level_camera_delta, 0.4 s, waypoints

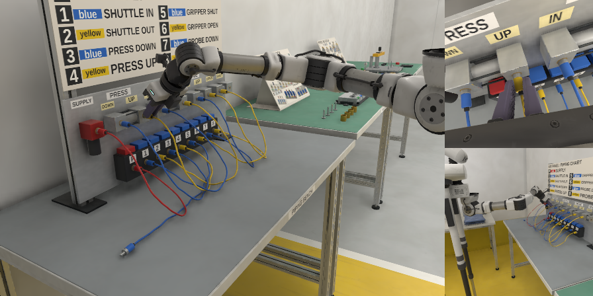R -211 260 1059, -57 70 43, 61 0 79, 14. Base. Camera 488, -1 33 94, 100 3 0

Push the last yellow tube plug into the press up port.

R501500500500500500515 B500500500
